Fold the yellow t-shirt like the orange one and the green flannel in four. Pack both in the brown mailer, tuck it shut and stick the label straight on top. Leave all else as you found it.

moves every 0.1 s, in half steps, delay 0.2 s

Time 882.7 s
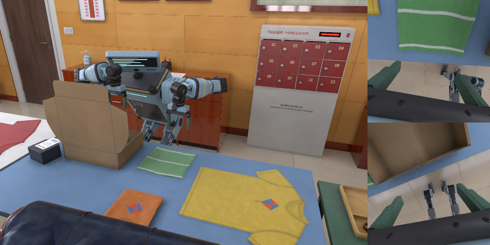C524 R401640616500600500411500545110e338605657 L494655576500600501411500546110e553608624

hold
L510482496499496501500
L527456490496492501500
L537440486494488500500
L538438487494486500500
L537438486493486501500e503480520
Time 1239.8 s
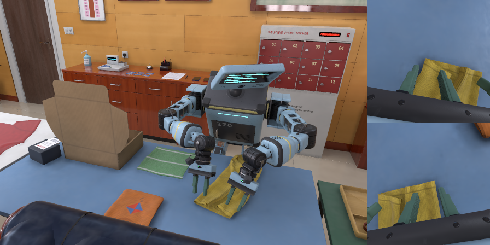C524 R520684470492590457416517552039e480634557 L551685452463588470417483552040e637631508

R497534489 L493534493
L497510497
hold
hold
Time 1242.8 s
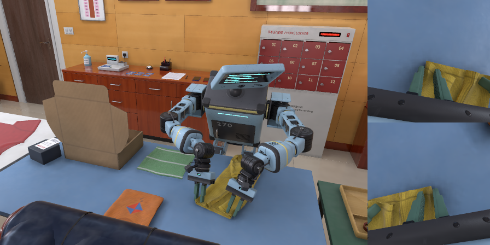C524 R519691467491590457417517553018e482638556 L549693450464588469416484553020e634636508

R499506499501500499490
R500506497 L499506499
R500506497500500500503
R499506499500500500494 L499508499500500500493
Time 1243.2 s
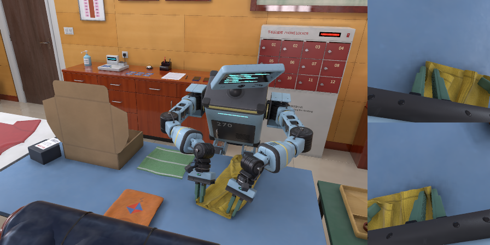C524 R519691467492590457417517553012e482638556 L549693450463588470417483552014e634636508

R497508497500500500492 L499508499500500500493
R497508497500500500493 L501508499
hold
hold
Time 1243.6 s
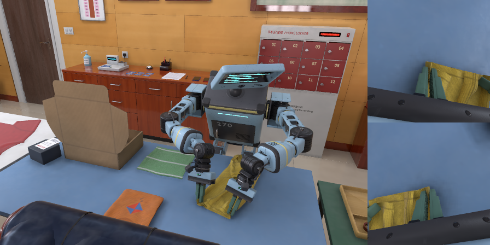C524 R519691467492590457417518552006e482639556 L549693450463587469417483552006e634636508

L500510497
hold
L501508499
hold
L501510499
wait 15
R496510499
L500510497
R497510500
L501510499
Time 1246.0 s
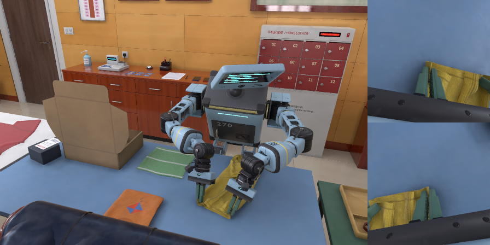C524 R520691467492590456417518552004e482639556 L549693450462587469417483552006e634636508

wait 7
R497508500
hold
R496510499
hold
hold
hold
hold
hold
R497508500
hold
R496510499
hold
hold
hold
hold
hold
hold
R497508500
hold
hold
R504486510500498503500 L507486507504498496500
R510464521497496506500 L514464517506496494500
R516450527496498504500 L519448524501496499495
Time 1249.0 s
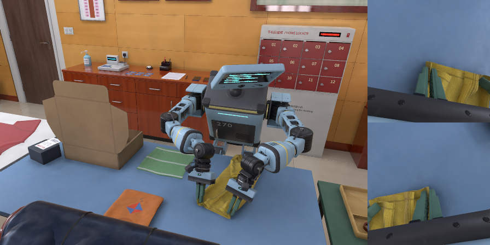C524 R520691467492590456417518552004e482639556 L549693450462587469417483552006e634636508

R520450531 L523448528499498501500
R523452531497500500500 L526452531
R524456532497500500500e489470506 L526456534500500503500e542470505
R523456534497502500500 L524456535499500504500
